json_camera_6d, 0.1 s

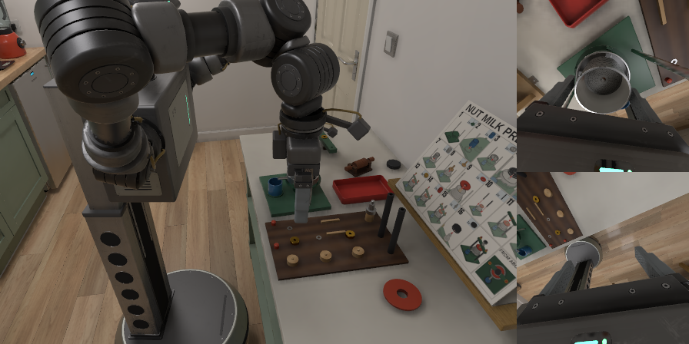R 69 35 601, 2 83 56, -2 56 -83, 110. L 152 -31 1173, 1 82 57, -57 47 -67, 97. Base. Camera 768, -2 -83 -56
{"right": {"position": [0.069, 0.035, 0.601], "rotation": [1.000, -0.002, -0.029, -0.023, 0.564, -0.825], "gripper": 0.110}, "left": {"position": [0.152, -0.031, 1.173], "rotation": [0.820, 0.317, -0.476, -0.572, 0.471, -0.671], "gripper": 0.097}, "base": [0.000, 0.000, 0.000]}

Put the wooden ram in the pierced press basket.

{"right": {"position": [0.069, 0.035, 0.601], "rotation": [1.000, -0.002, -0.029, -0.023, 0.564, -0.825], "gripper": 0.110}, "left": {"position": [0.153, -0.041, 1.167], "rotation": [0.820, 0.316, -0.476, -0.572, 0.472, -0.671], "gripper": 0.097}, "base": [0.000, 0.000, 0.000]}
